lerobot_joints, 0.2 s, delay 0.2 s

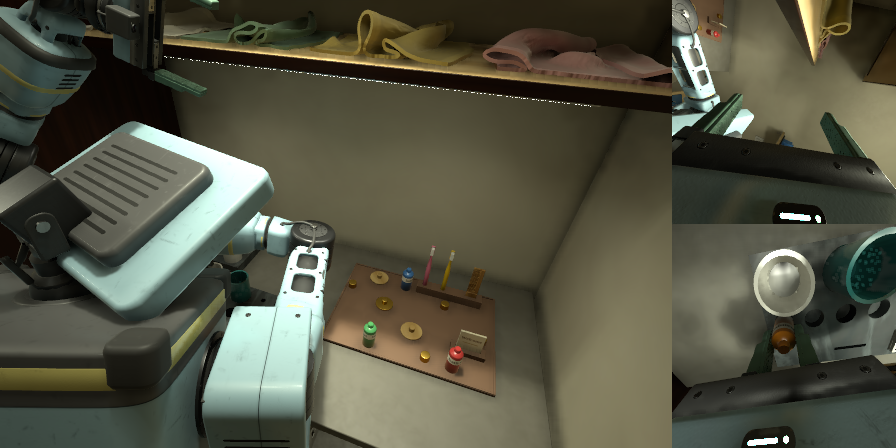R joints 109 10 -84 96 84 -96 102, 449 22 79, 0 0 -100, -30 -95 0, 29. L joints 143 2 -44 66 -55 72 -102, 355 -129 648, -22 -92 -32, -5 -31 95, 110. Torso joints 414. Base. Camera -203 -317 734, 82 -2 -57, 0 -100 3
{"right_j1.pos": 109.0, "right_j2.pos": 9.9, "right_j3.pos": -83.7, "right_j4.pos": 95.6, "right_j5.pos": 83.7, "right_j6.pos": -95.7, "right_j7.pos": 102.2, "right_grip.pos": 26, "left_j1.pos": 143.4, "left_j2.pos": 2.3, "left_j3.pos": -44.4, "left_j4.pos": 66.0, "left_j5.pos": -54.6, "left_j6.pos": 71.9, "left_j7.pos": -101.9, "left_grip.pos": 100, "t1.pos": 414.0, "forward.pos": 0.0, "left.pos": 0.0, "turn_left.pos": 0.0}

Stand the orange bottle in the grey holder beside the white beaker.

{"right_j1.pos": 108.6, "right_j2.pos": 10.0, "right_j3.pos": -83.6, "right_j4.pos": 95.3, "right_j5.pos": 83.7, "right_j6.pos": -95.8, "right_j7.pos": 101.9, "right_grip.pos": 21, "left_j1.pos": 143.4, "left_j2.pos": 2.3, "left_j3.pos": -44.4, "left_j4.pos": 66.0, "left_j5.pos": -54.6, "left_j6.pos": 71.9, "left_j7.pos": -101.9, "left_grip.pos": 100, "t1.pos": 414.0, "forward.pos": -0.1, "left.pos": 0.2, "turn_left.pos": 0.0}
